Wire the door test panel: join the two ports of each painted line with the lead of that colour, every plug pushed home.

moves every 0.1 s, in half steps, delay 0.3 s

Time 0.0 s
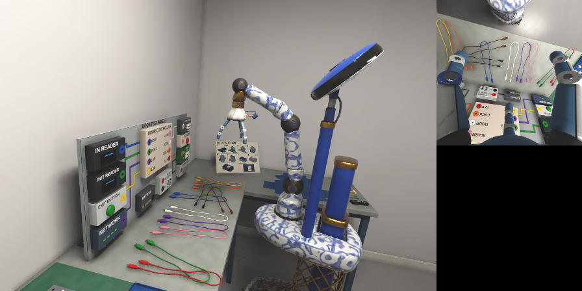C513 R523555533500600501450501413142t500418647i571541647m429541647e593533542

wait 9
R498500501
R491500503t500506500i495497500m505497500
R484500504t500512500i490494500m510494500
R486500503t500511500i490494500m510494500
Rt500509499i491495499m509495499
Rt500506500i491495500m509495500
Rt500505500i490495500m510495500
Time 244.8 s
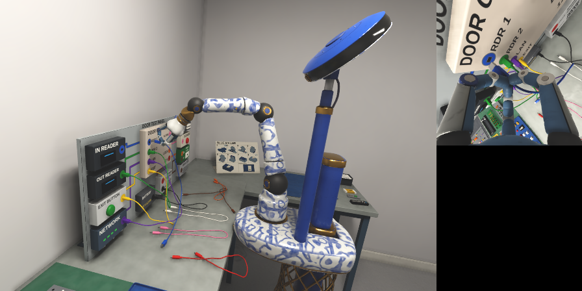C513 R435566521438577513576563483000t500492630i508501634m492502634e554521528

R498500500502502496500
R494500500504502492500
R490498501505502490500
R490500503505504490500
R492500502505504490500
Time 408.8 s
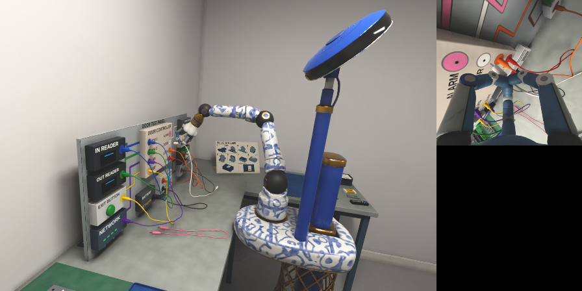C513 R449579579446583515580556477000t500491632i508501635m493501635e562532556

hold
hold
hold
hold
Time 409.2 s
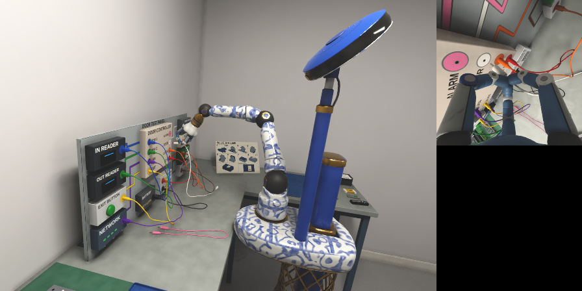C513 R449579579446583515580556477000t500491632i508501635m493501635e562532556

R498496500500498502500
R494494502
R492494504500496504500
R492496504502496506500
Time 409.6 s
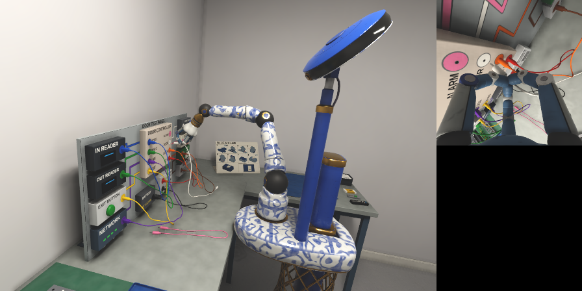C513 R448579579446583515580556478000t500491632i508501635m493501635e563532556

R494498502
R492500500
R490504501
R492506498
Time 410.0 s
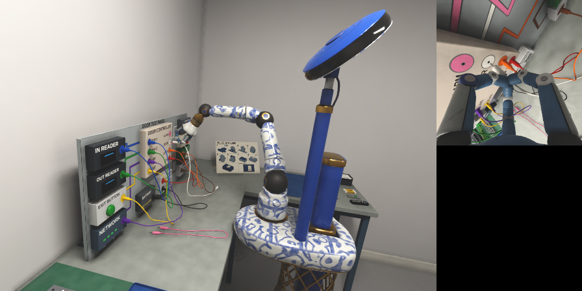C513 R447578579443581515578559480000t500491632i508501635m493501635e562533557

R494506496
R494504496
R492500500
R490498505
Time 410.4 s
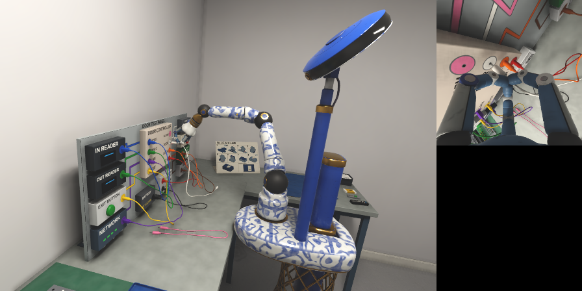C513 R445579579443581515578559480000t500491632i508501635m493501635e561533557

Rt500511492i479491481m521490481
Rt500512491i477490479m523489479
Rt500510493i480492483m520491483
R500498500t500511492i479491481m521490481
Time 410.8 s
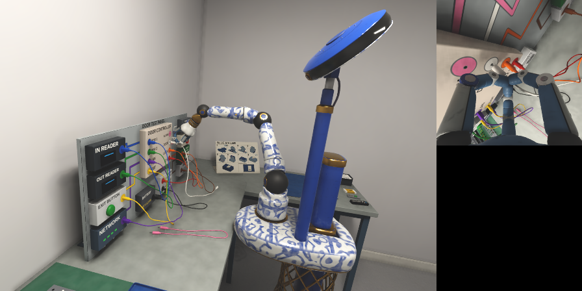C513 R444579579443581515578559480000t500491632i508501635m493501635e559534558

Rt500510492i480492482m520491482
hold
R496500502
R490498505
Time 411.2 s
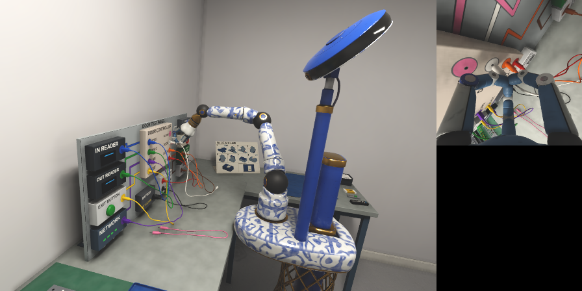C513 R444579579443581515578559480000t500491632i508501635m493501635e559534557

R482496505500498502500t500511492i479491481m521490481
R476498503t500512491i477490479m523489479
R474498503t500513489i475488476m524487476
R470502506t500513488i474487474m526486474
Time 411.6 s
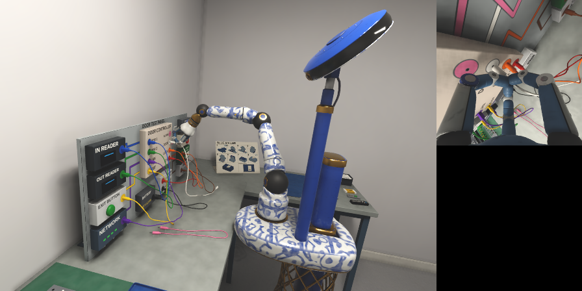C513 R443578580443581514578559480000t500492632i508502635m493502635e558535558

R472504506
R474506503
Rt500512489
R478502505
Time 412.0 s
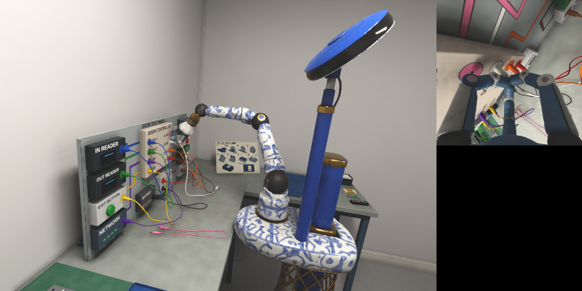C513 R441578580443581514578559480000t500494631i508504635m493505635e556536559

R480500505
R480500505
hold
hold
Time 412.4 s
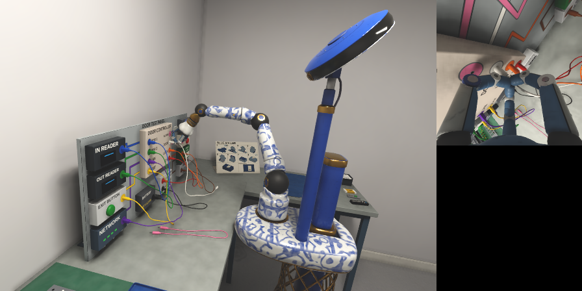C513 R441578580443581514578559480000t500495631i508505635m493505635e556536558

R490498503t500510490i476486477m524485477
R500496500500500500500t500500496i488493488m511492488
R504492498t500490501i503502496m496502496
R508484498t500487502i509506498m490506498
R518470493i510507498m489507498
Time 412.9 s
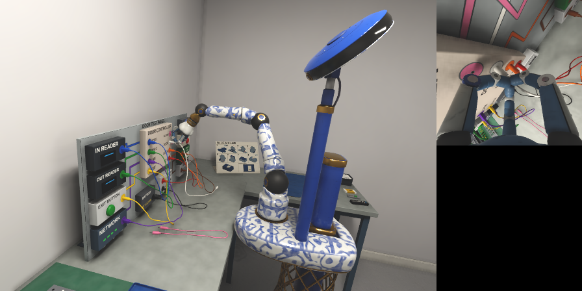C513 R442578580443581514578559480000t500494632i508503635m493504635e557535558

R534468490500496500500t500494501i508505501m492505501
R559480473498482494500
R586496455497466488500
R591516437499454482500
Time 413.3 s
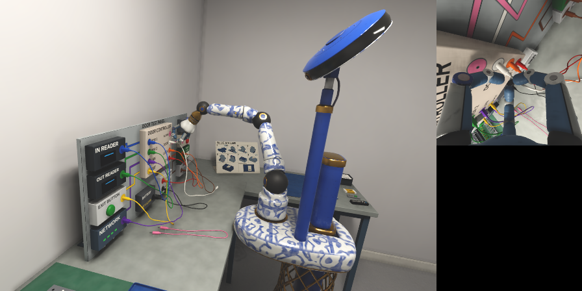C513 R445573579443581514579559481021t500481633i516509632m484509632e561533557

R580534425499444478500
R564544420501440476500
R556548421503438476500
R548548419505438476500
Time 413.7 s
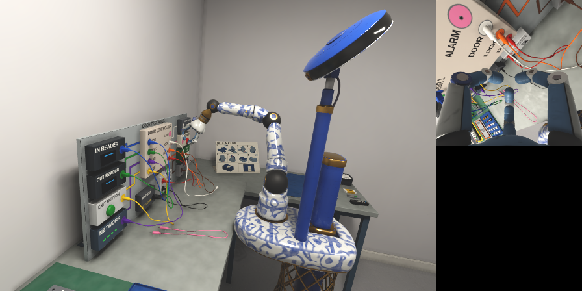C513 R463576566451587497587549507023t500481633i517510632m483510632e574534559

R542550420509438477500
R538552418511438479500
R535552416513438479500e466506504
R531554416515440481500e462500498
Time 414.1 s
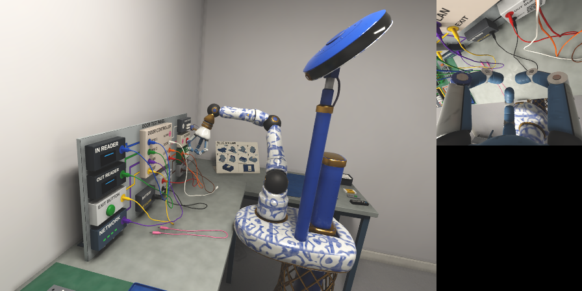C513 R475587549471594484581533548023t500481633i517510632m483510632e574538564

R531556414517440485500e458500496
R531560410517440487500e456498492
R533564406517442489500
R531568402518448493500
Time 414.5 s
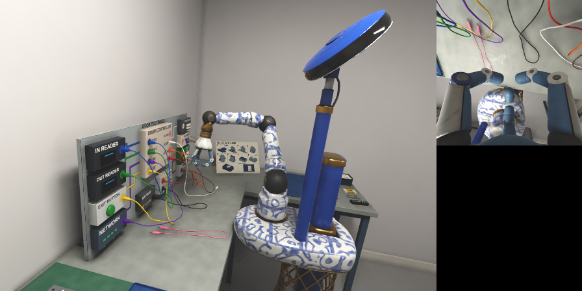C513 R483599531490599487554516583023t500481633i517510632m483510632e566539564

R531572400516456495500
R531576402508474498500
R529580406
R527586412
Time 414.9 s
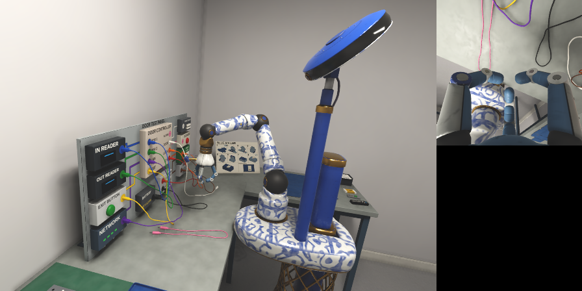C513 R490614510500600499519501598023t500481633i517510632m483510632e554537559

R524590419498502500500
R519588437
R512582455
R507560476
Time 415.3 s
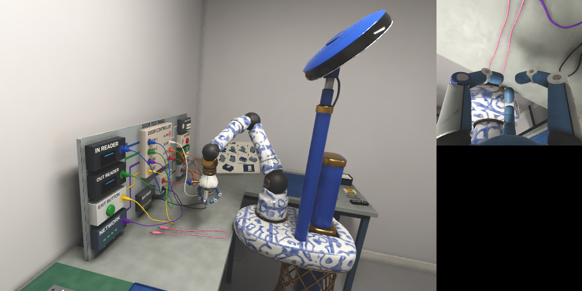C513 R496633491500600501514499599023t500481633i517510632m483510632e540535550

R501538490
R500518498
hold
R500500502
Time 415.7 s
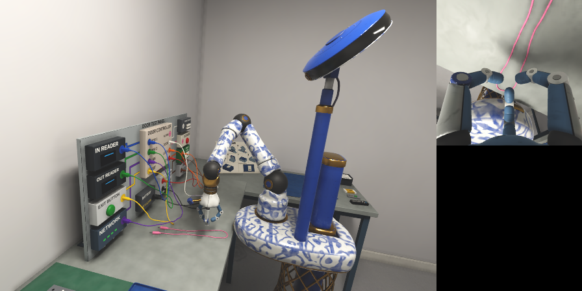C513 R498646485500600500515500599023t500481633i517510632m483510632e530538544

hold
hold
hold
R500510500502498500500
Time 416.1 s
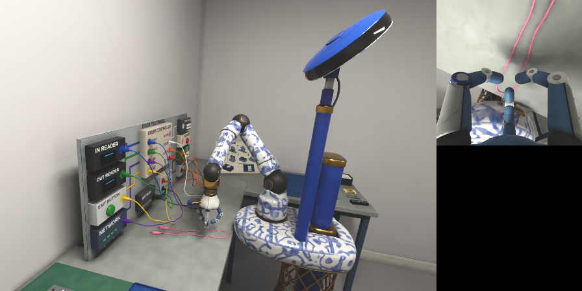C513 R498647485500600499515501599023t500481633i517510632m483510632e530538544

R500524500502494500500
R500538498502492500500
R500546500500490500500
R500540500500490500500
R500530500
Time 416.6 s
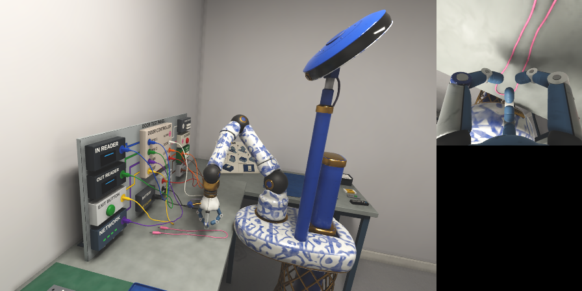C513 R498651485500600500512500599023t500481633i517510632m483510632e526540543

R500522500
R500514500
R498506500
R500502500
